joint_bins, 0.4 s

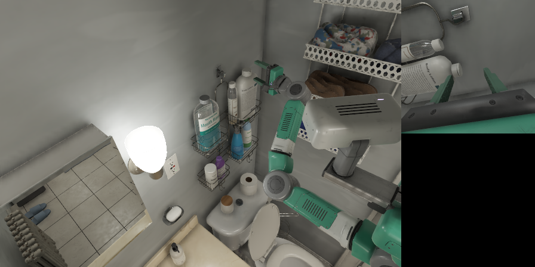R joints 2 76 51 84 3 -67 40, 677 -361 1674, 97 -23 0, 0 0 100, 70. Torso joints 472. Camera 148 471 2235, 55 -48 -68, -72 -68 -10

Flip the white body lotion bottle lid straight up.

138 134 127 101 130 144 125 162 128
